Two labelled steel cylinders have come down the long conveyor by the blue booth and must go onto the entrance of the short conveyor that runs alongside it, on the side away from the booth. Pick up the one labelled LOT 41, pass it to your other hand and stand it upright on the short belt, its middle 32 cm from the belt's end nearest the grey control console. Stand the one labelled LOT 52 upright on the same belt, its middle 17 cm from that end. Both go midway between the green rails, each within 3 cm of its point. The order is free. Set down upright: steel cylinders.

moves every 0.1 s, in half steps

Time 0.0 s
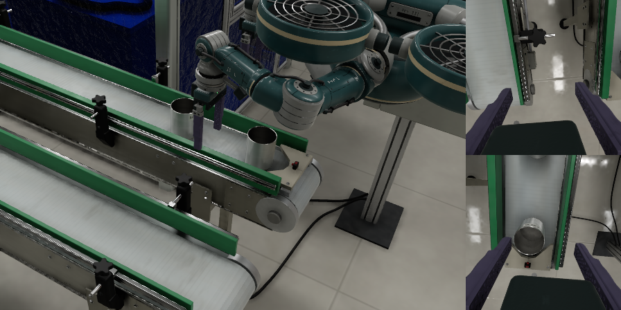C540 R521681559500600500548500588080e565635591 L494686482500600500548500588080e536635446

hold
R500506500 L500506500
R500520500e500518500 L500520500e500518500
R500534500e500536500 L500536500e500536500
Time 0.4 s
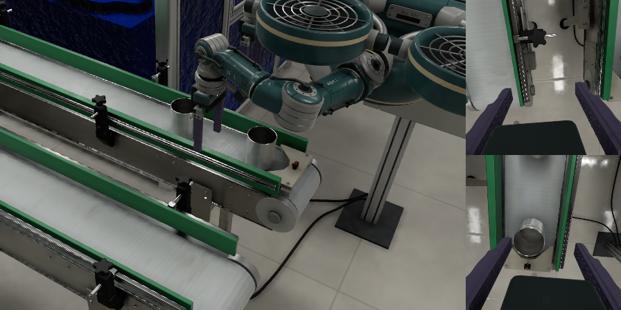C540 R521684559500600500548500588080e565637591 L494689482500600500548500588080e536636446

R500540500e500544500 L500540500e500544500
R500534500e500536500 L500534500e500538500
R500522500e500522500 L500520500e500522500
hold
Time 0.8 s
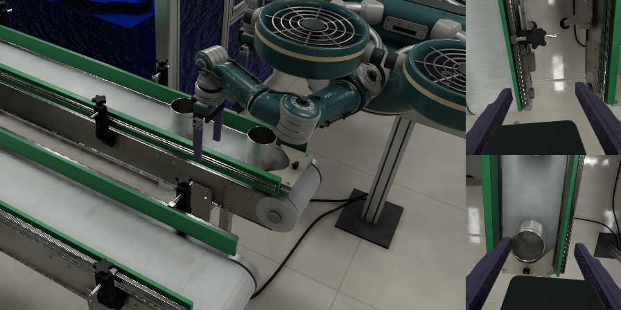C540 R521690559500600500548500588080e565644591 L494695482500600500548500588080e535643446

hold
hold
hold
R513512494500510500493
R527522487500522500484e506500522
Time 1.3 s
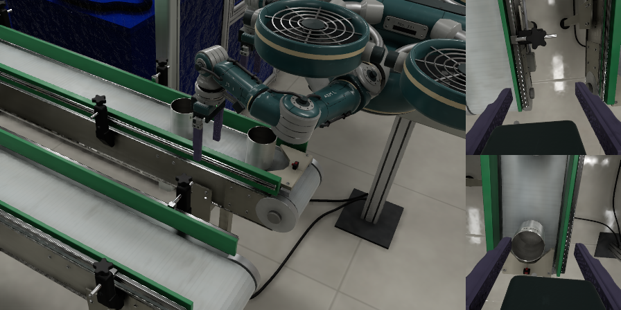C540 R521690559500600500549500587080e565645591 L494695482500600500548500588080e535643446

R538534481500530500500e509498528
R543538478500534500476e506504523
R548542475500538498500e506516522
R547544477498538498484
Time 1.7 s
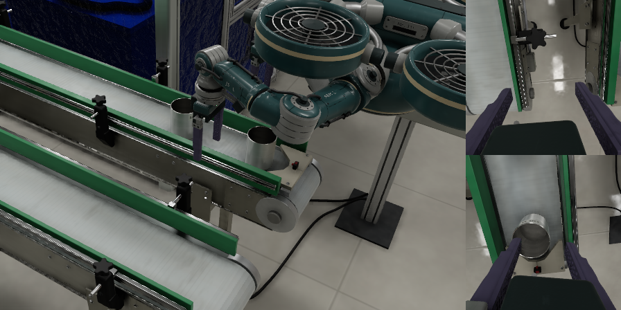C540 R530698554500600501569500572053e566646596 L494695482500600500548500588080e535643446

R549548477498538500500
R547552477500538500489
R548564475500540500500
R545572476498538500495
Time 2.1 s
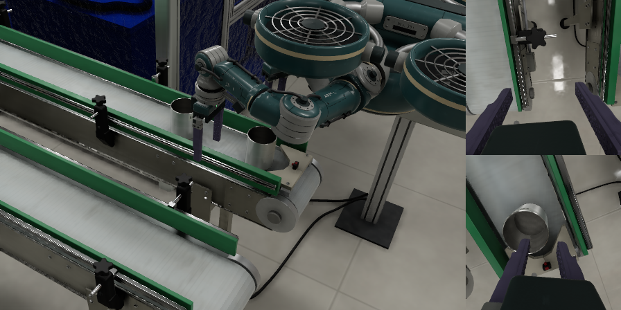C540 R539708550499600501584500554034e567652598 L494695482500600500548500588080e535643446

R536568482498530498500
R525556488500520498500
R511532494500510500500
hold
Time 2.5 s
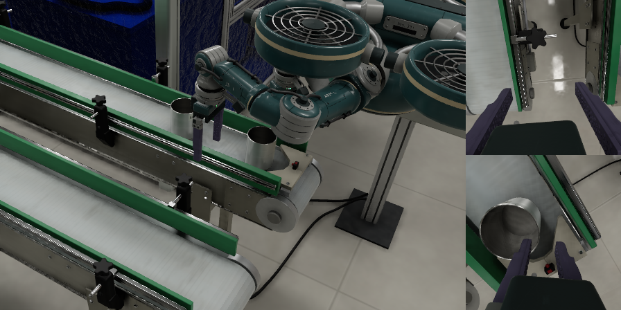C540 R546721547500600500593500536030e567658598 L494695482500600500548500588080e535643446

R500500500
hold
hold
R498522500
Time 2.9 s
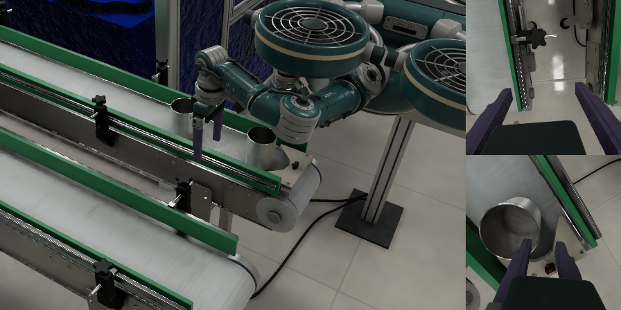C540 R546722547500600500593500536030e567659598 L494695482500600500548500588080e536643446

R494546499
R496560499
R498560500500500500470
R500552500
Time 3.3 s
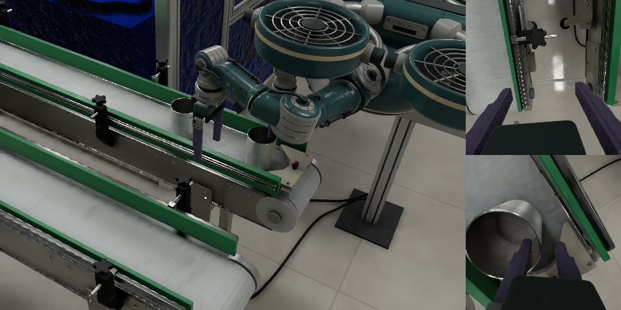C540 R545734546501600500593499536030e568664596 L494695482500600500548500588080e535643446

R500536500
R500518500
hold
hold
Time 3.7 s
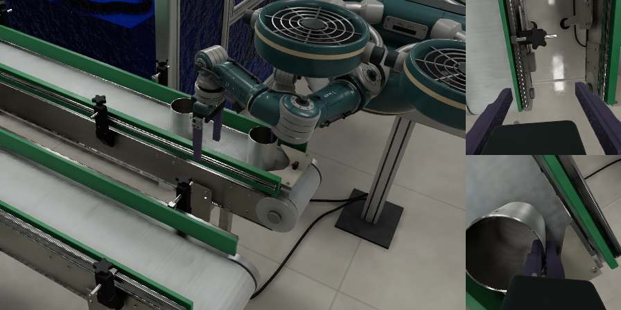C540 R545737546500600500593500536003e568667596 L494695482500600500548500588080e535643446

R502502500
hold
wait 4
Le496512501
hold
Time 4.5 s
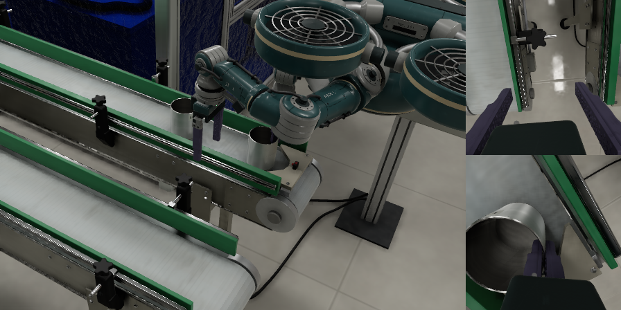C540 R545737546500600500593500536003e568667596 L494695482500600500548500588080e535644446

hold
Le498510500
hold
R502500500 L502502500500500500495
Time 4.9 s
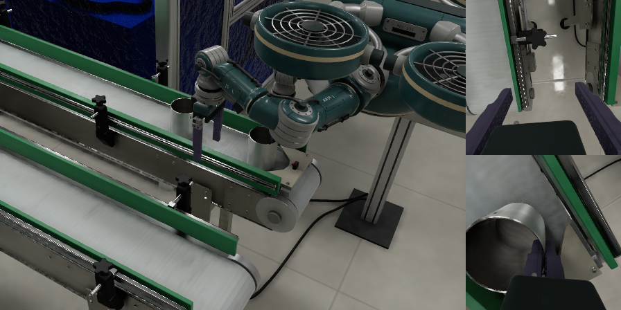C540 R545737546500600500593500536003e568667596 L494695482500600500548500588080e535646446

R498480502 L502500521502506502500e493504503
R495456503 L503502545503514505500e486506510
R491456502 L504502544503514505500e488508508
R494474501 L500500522e493510503
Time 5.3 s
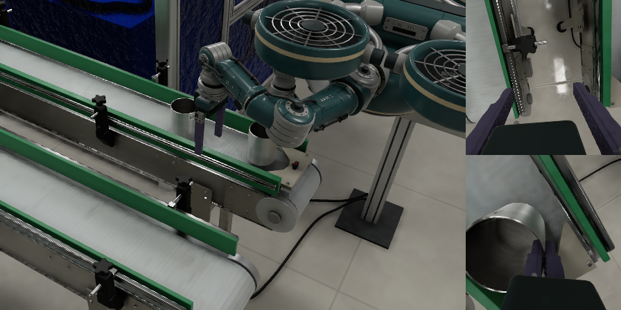C540 R545731547501600501593499536003e568664596 L494695488497600502554500584075e533647448

Le498510500
Re500496502 Le498514502
hold
Le500518502
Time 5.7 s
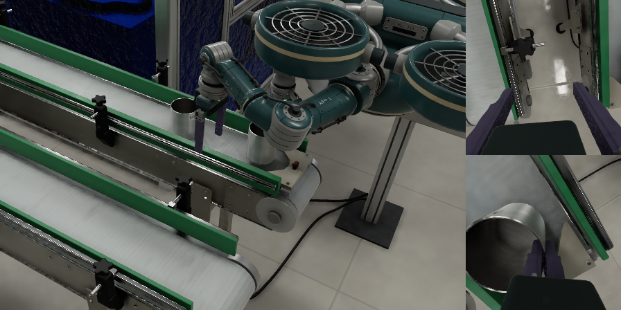C540 R545731547501600500593499536003e568663596 L494695489497600502555500584075e533650449

R498496500499500504500e501498504
Re502494502 L500500500e497520504
Le497524506
Le494532509
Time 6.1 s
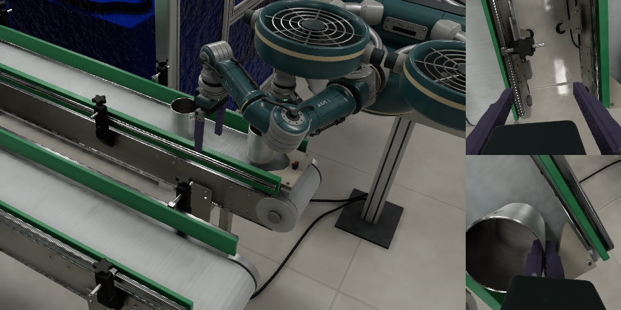C540 R544731547500600501593500536003e568663597 L494695489497600502555500584075e532653449

Le497528507
R498490500 L499500506500502502493
R493460503 L502502541503512505500
R486428508498498502500 L507504581506524509486e475528536
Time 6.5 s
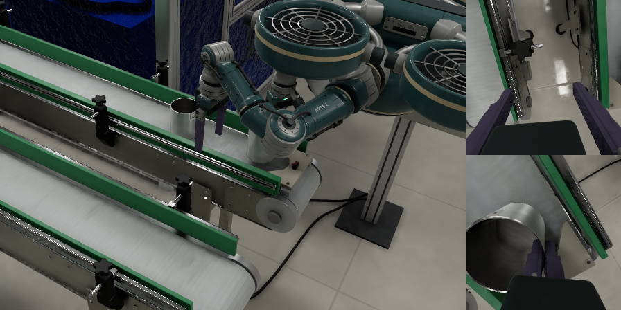C540 R544728547500600500593500536003e567662597 L495695492496600503557500582070e530657451

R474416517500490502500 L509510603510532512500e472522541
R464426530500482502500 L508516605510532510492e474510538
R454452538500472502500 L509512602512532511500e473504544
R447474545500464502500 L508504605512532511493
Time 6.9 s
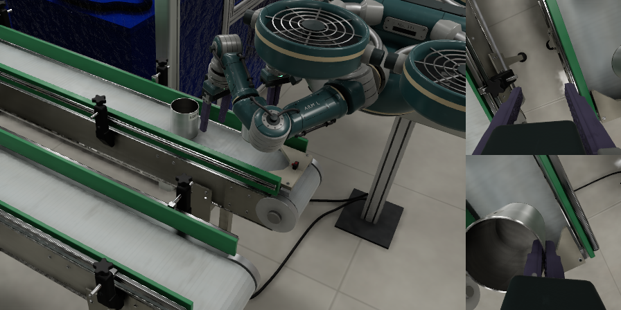C540 R538714552500600500588500548003e567654600 L496698513490599511574500567054e525660460

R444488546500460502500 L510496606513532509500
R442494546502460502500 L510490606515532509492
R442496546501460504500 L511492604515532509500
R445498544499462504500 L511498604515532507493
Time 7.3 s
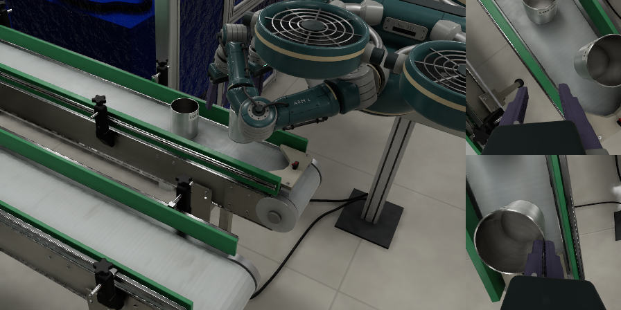C540 R528712561501600500574499568002e567652599 L498697532487597521586500551039e519663473

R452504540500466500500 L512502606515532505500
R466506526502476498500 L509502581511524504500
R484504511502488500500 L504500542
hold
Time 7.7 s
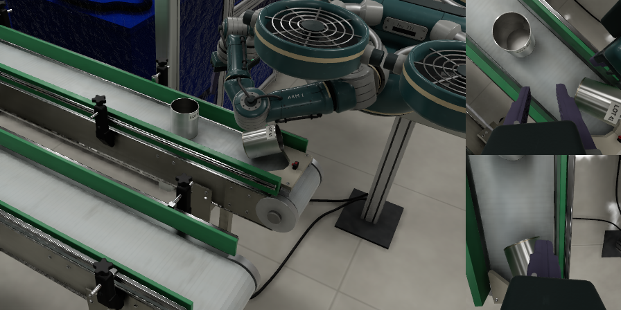C540 R519713568501600500558500581000e566652596 L500697550489595531594500534032e518665483

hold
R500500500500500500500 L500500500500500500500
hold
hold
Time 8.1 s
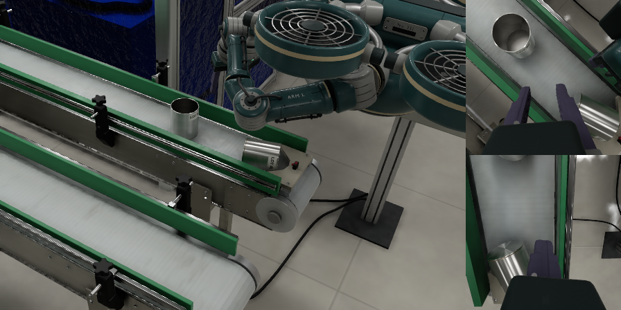C540 R519713568500600500557500582000e566652597 L500697551489594531594500533032e518665484

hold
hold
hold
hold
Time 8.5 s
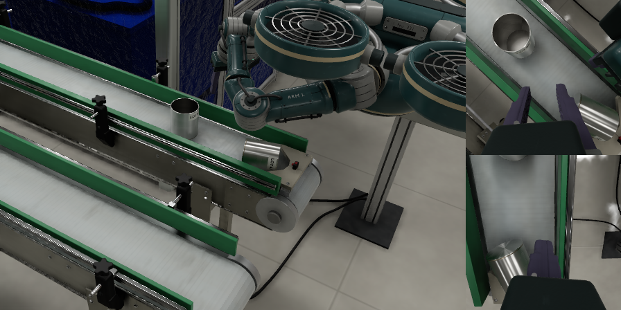C540 R519713568500600500558500582000e566652597 L500697551489594531594500533032e518665484

hold
hold
R506510481500492502540 L486500487502504500497
R512520460502484502540 L473500472504506501500
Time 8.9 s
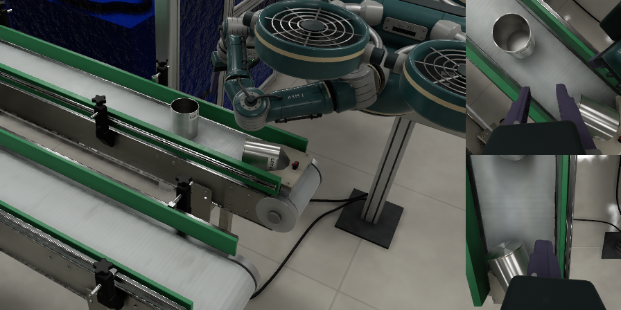C540 R519713566500600500556500583000e566653596 L500697550489594532595500532032e518665483

R518530436503476505540 L461502460504508501500
R521534425503472507540 L456502455506510503500
R527538422503470507540 L461502460504510503500
R535536423503470507540 L471500470504508503500
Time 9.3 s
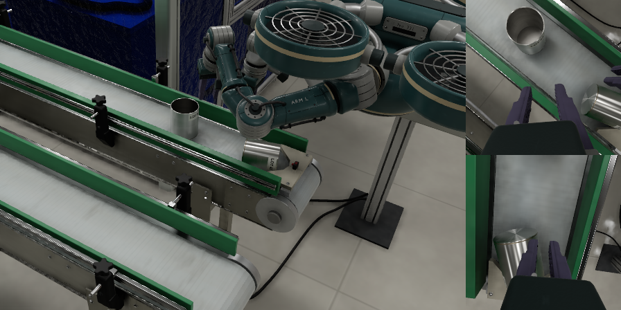C540 R523719554496600502542500591014e565656591 L492697543490593535596500527029e519665475

R544530429501474504540 L484500487502504500500
R551524438501478504540
R548518452499482504540
R539512469500488502535 L500500500
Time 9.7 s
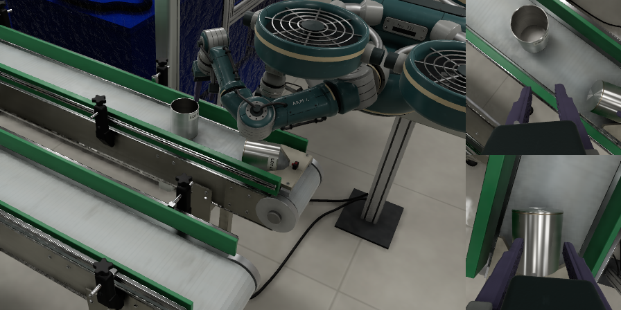C540 R533725539492600502524500597054e564659586 L489697540491593536597500524029e520664474

R521506486
R509502496
hold
hold
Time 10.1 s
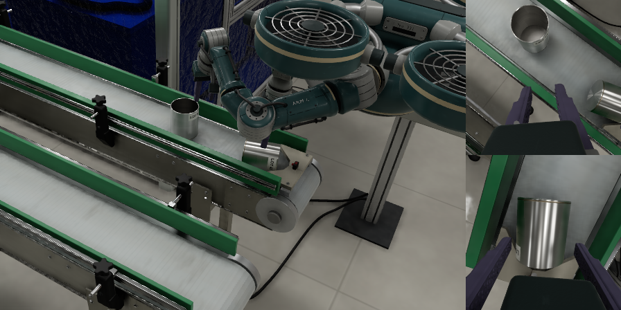C540 R536726537491600502521500598080e564659586 L489697540491593536597500524029e520664474

hold
R496528499
R494556501
R496558499
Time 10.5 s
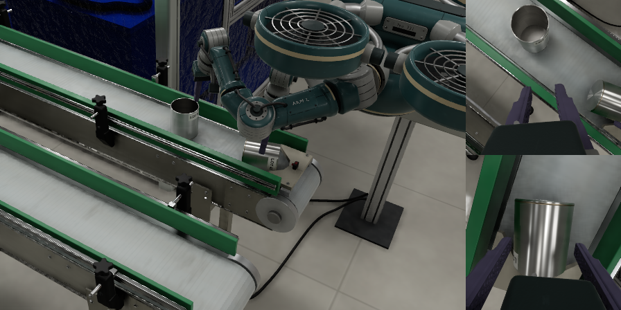C540 R536734537492600502522500598080e565662585 L489697540491593536597500525029e520664474

R498540500
R500526500
R500518502500496502500
R493508507500484500500
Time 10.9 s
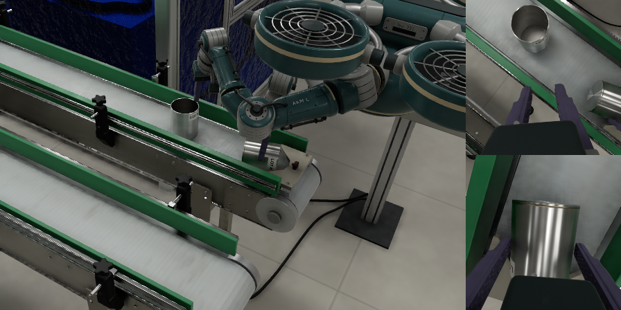C540 R535738537491600501519501598080e565665584 L489697540491593536597500525029e520664474

R487506516500472500500
R482504521502466500500
R480504521502464500500
R478504518502462500500
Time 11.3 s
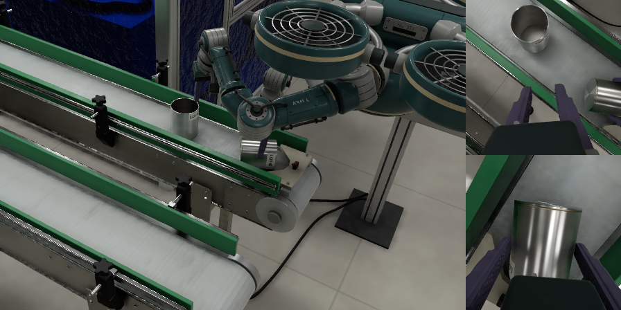C540 R532738540492600499495501600080e566665586 L489697540491593536597500525029e520664474

R480504519502462500500
R480504519502462502500
R480504519502462502500
R478504518502464500500
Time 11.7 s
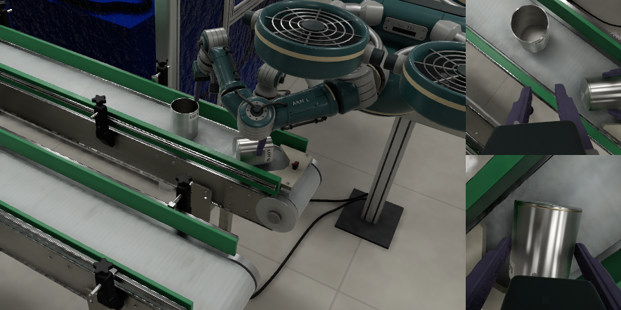C540 R528738543492600496468501595080e566664588 L489697540491593536597500525029e520664474

R478504520502464500500
R478504518502462502500
R480504519502462502500
R480504519502464502500
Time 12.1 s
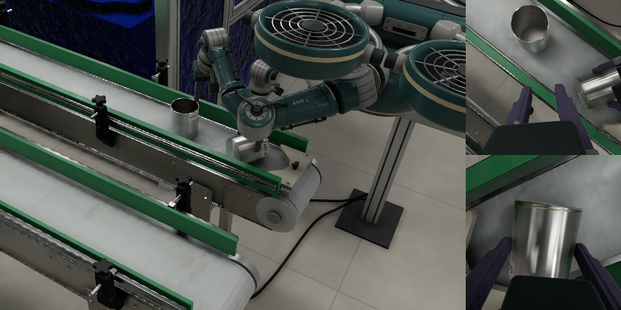C540 R524738546493600494445501583080e566664588 L489697540491593536597500525029e520664474

R480502517502466500500
R485490513502478500500
R493472507
R498444502502498502500
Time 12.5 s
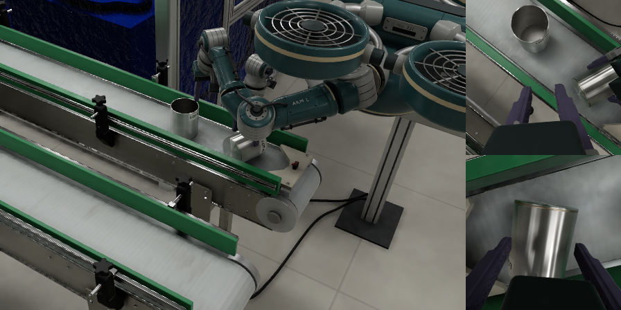C540 R522735548494600494434501575080e565663588 L489697540491593536597500525029e520664474

R500430500
R500452500
R500482500
hold
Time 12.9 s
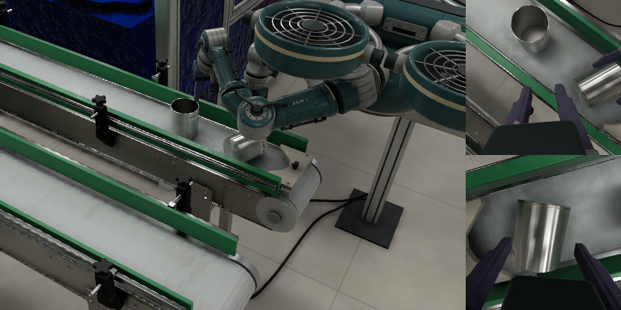C540 R522726548493600494434500575080e565657590 L489697540491593536597500525029e520664474

R500500500
hold
R502498500496508499474
R506496501488520500500
R509494504480530500500
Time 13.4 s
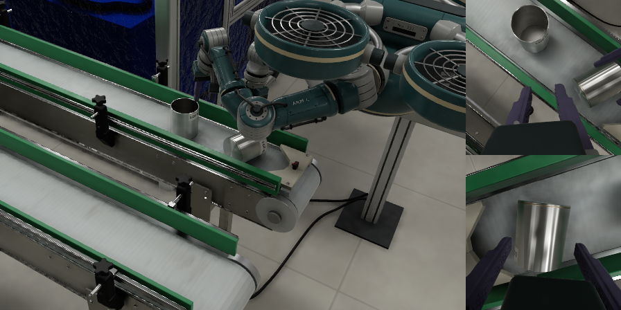C540 R523726548493599491439503579078e565657593 L489697540491593536597500525029e520664474

R509492504478534500500
R510492502478534500500
R508494502478534500500
R507494503478534500500
